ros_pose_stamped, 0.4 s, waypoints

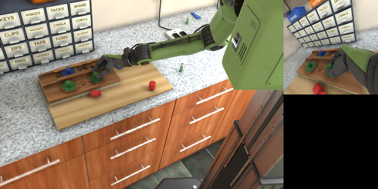R 482 -380 978, 68 43 -59, 50 -87 -6, 8, tips 15 31 124, 15 64 125, 7 44 65, -10 42 57. Base. Camera 419 464 1722, -12 -69 -71, -99 9 8
pose: {position: {x: 0.4817, y: -0.3805, z: 0.9784}, orientation: {x: -0.865, y: -0.215, z: -0.430, w: 0.142}}
gripper: {position: 0.0081}
thumb: {thumb_x: 0.0151, thumb_y: 0.0309, thumb_z: 0.1240}
index: {index_x: 0.0154, index_y: 0.0637, index_z: 0.1252}
middle: {middle_x: 0.0067, middle_y: 0.0443, middle_z: 0.0646}
ring: {ring_x: -0.0098, ring_y: 0.0422, ring_z: 0.0573}
base: {forward: 0.0000, left: 0.0000, turn_left: 0.000}

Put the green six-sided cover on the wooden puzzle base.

pose: {position: {x: 0.4816, y: -0.3804, z: 0.9784}, orientation: {x: -0.865, y: -0.216, z: -0.430, w: 0.143}}
gripper: {position: 0.0154}
thumb: {thumb_x: 0.0153, thumb_y: 0.0256, thumb_z: 0.1242}
index: {index_x: 0.0157, index_y: 0.0679, index_z: 0.1254}
middle: {middle_x: 0.0066, middle_y: 0.0443, middle_z: 0.0653}
ring: {ring_x: -0.0097, ring_y: 0.0422, ring_z: 0.0578}
